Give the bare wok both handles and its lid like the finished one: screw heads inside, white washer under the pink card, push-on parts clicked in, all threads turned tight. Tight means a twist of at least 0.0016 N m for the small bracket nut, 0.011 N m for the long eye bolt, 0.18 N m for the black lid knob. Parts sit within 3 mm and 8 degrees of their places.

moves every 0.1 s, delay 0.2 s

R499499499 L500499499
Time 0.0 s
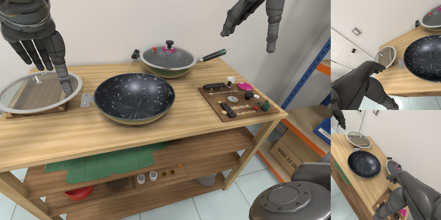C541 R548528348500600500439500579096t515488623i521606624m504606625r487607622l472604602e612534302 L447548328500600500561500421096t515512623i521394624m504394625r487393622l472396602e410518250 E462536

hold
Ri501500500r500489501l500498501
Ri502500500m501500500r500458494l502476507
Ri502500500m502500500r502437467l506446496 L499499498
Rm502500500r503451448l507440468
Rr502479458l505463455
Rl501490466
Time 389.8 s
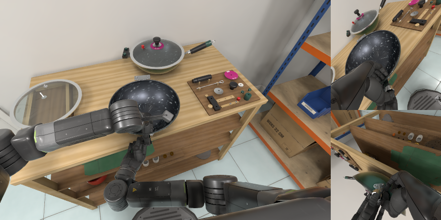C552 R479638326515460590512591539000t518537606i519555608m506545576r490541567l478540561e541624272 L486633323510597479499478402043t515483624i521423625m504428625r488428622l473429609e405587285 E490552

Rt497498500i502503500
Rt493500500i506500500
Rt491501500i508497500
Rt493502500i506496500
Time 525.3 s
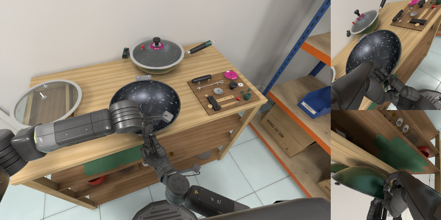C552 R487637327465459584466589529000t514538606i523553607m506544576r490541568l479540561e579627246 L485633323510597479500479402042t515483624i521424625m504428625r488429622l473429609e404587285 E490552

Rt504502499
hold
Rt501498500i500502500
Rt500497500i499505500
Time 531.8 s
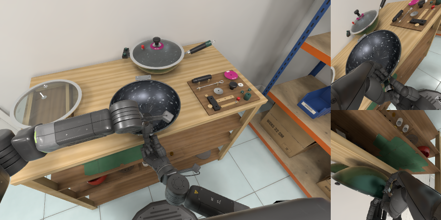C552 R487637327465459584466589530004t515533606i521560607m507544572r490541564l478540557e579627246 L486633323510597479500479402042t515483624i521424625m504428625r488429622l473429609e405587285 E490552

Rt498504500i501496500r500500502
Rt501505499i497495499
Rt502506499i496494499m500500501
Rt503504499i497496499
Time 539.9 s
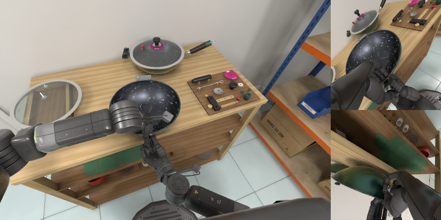C552 R487637327465459584466589529000t513538606i524552607m507544575r490541567l479540561e579627246 L485633323510597479500479402042t515483624i521424625m504428625r488429622l473429609e404587285 E490552

Rt504501499
Ri497499499
Rt503502499
Rt503502499
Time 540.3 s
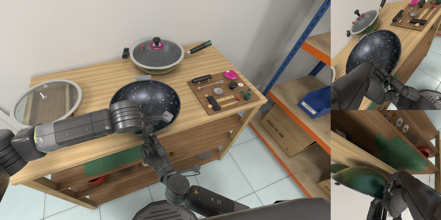C552 R487638327465459584466589529000t517537606i520554608m507544575r490541568l479540561e579627246 L485633323510597479500479402042t515483624i521424625m504428625r488429622l473429609e404587285 E490552

Rt501498500i499502500
Rt501496500i499505500
Rt500496500i499505500
Rt498498500i502503500
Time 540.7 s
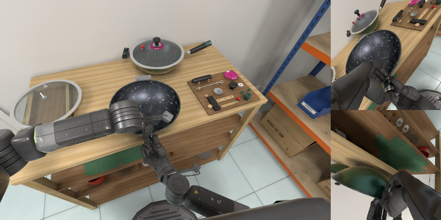C552 R487637327465459584466589529000t519536605i519556608m507545575r490541568l479540561e579627246 L485633323510597479500479402042t515483624i521424625m504428625r488429622l473429609e404587285 E490552

Rt494500500i506500500
Rt490501500i508498500
Rt491501501i507497500
Rt496502500i503496499
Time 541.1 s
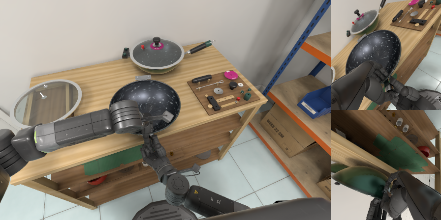C552 R487637327465459584466589529003t515534605i523559608m507545575r490541568l479540561e579627246 L486633323510597479500479402042t515483624i521424625m504428625r488429622l473429609e405587285 E490552

Rt500504500i499495499
Rt502506499i496494499
Rt503505499
hold
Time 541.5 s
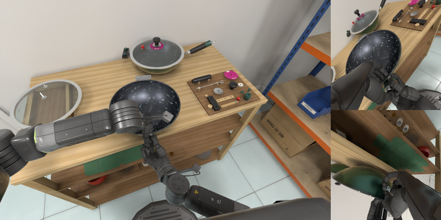C552 R487637327465459584466589530000t511536606i526554607m507545575r490541568l479540561e579627246 L485633323510597479500479402042t515483624i521424625m504428625r488429622l473429609e404587285 E490552

Rt502502499i498499499
Rt502501499i498500499
Rt503501499i498500499
Rt504501499i498500499
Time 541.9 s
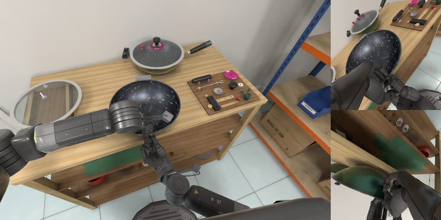C552 R487637327465459584466589529000t513538606i523552607m507545575r490541568l479540561e579627246 L485633323510597479500479402042t515483624i521424625m504428625r488429622l473429609e404587285 E490552

Rt504501499i497499499
Rt504502499
Rt503502499
Rt501502499
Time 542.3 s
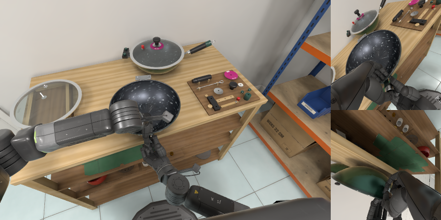C552 R487637327465459584466589529000t517537605i519554607m507545575r490541568l479540561e579627246 L485633323510597479500479402042t515483624i521424625m504428625r488429622l473429609e404587285 E490552

Rt500499500i499501500
Rt500497500i499504500
Rt500496500i499506500
hold
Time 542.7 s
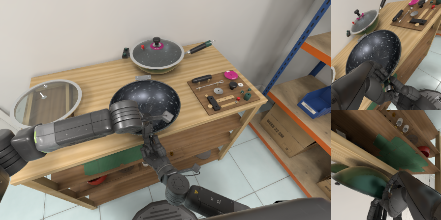C552 R487637327465459584466589530000t519537605i519556608m507545575r490541568l479540561e579627246 L485633323510597479500479402042t515483624i521424625m504428625r488429622l473429609e404587285 E490552

Ri500502500
hold
Ri501500500
Ri500501500
Rt499499501m499499499r500500499l500500499
Ri499501500r500499498l500499499
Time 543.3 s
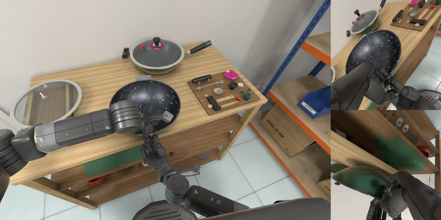C552 R487637327465459584466589529004t519533605i519560608m507545575r490541568l479540561e579627246 L486633323510597479500479402042t515483624i521424625m504428625r488429622l473429609e405587285 E490552

Rt499499501
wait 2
Rt500504500i501496500
Rt500505500
Ri500495500
Rt500499500i500495500
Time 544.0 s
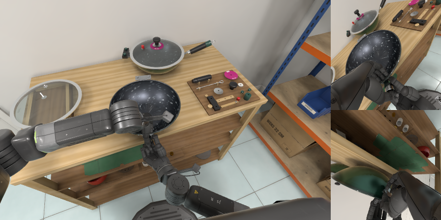C552 R487637327465459584466589529004t518533606i518561608m506544574r490540566l479539560e579627246 L486633323510597479500479402042t515483624i521424625m504428625r488429622l473429609e405587285 E490552

Rt500497500i500495500
Rt500499499i500499499m500500499l500500499
Rt500501499m500500497r500500498l500500497
Rt500503499i500498498r500500497
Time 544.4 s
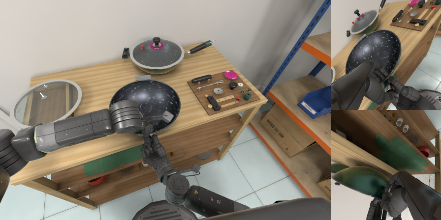C552 R487638327465459584466589529000t518534606i519555608m506543574r490540566l479539560e579627246 L486633323510597479500479402042t515483624i521424625m504428625r488429622l473429609e404587285 E490552

Rm500500497r500500497l501500497
Rm500500497r500500498l501501498
Rr499501498
Rl500501499
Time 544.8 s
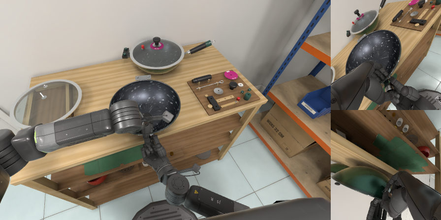C552 R487637327465459584466589529000t518535606i519556607m506543571r491540563l479539557e579627246 L486633323510597479500479402042t515483624i521424625m504428625r488429622l473429609e405587285 E490552

Rm500500499
Rr500501499
hold
hold
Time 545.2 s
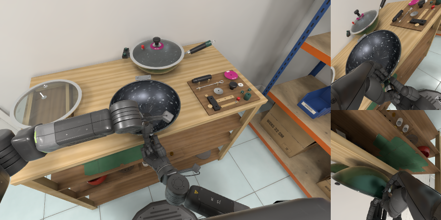C552 R487637327465459584466589530000t518536606i519556607m506544568r490541561l479540555e579627246 L486633323510597479500479402042t515483624i521424625m504428625r488429622l473429609e405587285 E490552

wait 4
Ri500499499m500500501r500500501l500500501
Rt500499500i500504500m500500502r500500502l500500502
Rt500497500i501505500m500500503r500500503
Rt497498500i503503500m500500503l500500502
Rt494499500i506500500m500500503r500500502
Rt492501500i507497500r500500502l501500502
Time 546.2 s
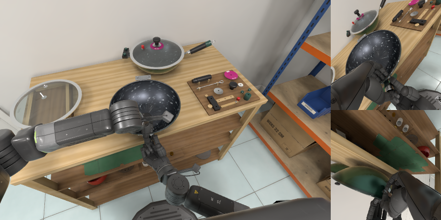C552 R487637327465459584466589530003t517534606i519560607m506543571r490541563l478540557e579627246 L486633323510597479500479402042t515483624i521424625m504428625r488429622l473429609e405587285 E490552

Rt493502500i506497500m500501502
Rt497503500i502496500r500500502
Rt500505499i498495499l500500501
Rt502506499i496494499m500500501
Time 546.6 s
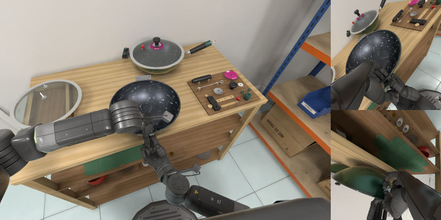C552 R487637327465459584466589530001t510535606i527557607m506544574r490541566l479540559e579627246 L485633323510597479500479402042t515483624i521424625m504428625r488429622l473429609e404587285 E490552

Rt503504499
Rl500500501
Rt502502499i498499499m500500501r500500501
Rt503501499i498500499
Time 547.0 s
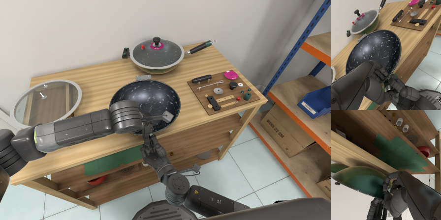C552 R487637327465459584466589529000t512538606i524552607m506544575r490541567l479540560e579627246 L485633323510597479500479402042t515483624i521424625m504428625r488429622l473429609e404587285 E490552

Ri497500499
Rt504501499
Ri498499499
Rt504502499i498499499
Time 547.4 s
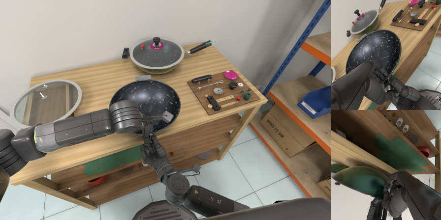C552 R487637327465459584466589529000t514537605i522554607m506544576r490541568l479540561e579627246 L485633323510597479500479402042t514483624i521424625m504428625r488429622l473429609e404587285 E490552

hold
Rt501498500i499501500
Rt500497500i499504500
Rt500496500i499506500
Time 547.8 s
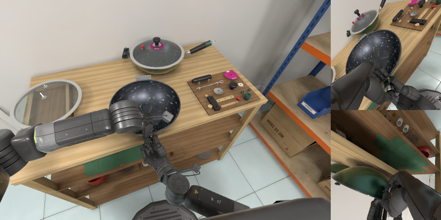C552 R487637327465459584466589530000t518537605i519555607m506544576r490541568l479540561e579627246 L485633323510597479500479402042t514484624i521424625m504428625r488429622l473429609e404587285 E490552

Rt499497501i501504500
Rt495499500i504501500
Rt492501500i508498500
Rt491502500i508497500
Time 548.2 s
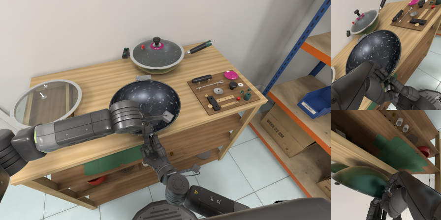C552 R487637327465459584466589529004t518533605i519560607m506544576r490541568l479540561e579627246 L486633323510597479500479402042t515483624i521424625m504428625r488429622l473429609e405587285 E490552

Rt495502500i504496499
Rt499504500i500495499
Rt502505499i497494499
Rt502506499i496495499
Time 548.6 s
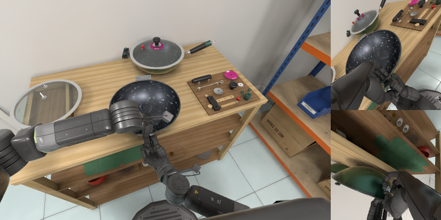C552 R487637327465459584466589530000t510535606i527556607m506544576r490541568l479540561e579627246 L485633323510597479500479402042t515483624i521424625m504428625r488429622l473429609e404587285 E490552

Rt502504499
Rt502502500i498499500
Rt502501499
Rt503501499i498500499
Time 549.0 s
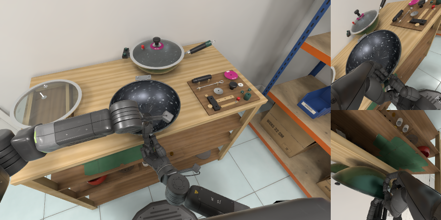C552 R487637327465459584466589529000t512539606i524552607m506544576r490541568l479540561e579627246 L485633323510597479500479402042t515483624i521424625m504428625r488429622l473429609e404587285 E490552

Rt504501499i498500499
Rt504501499i497500499
Rt504502499i497499499
Rt503502499
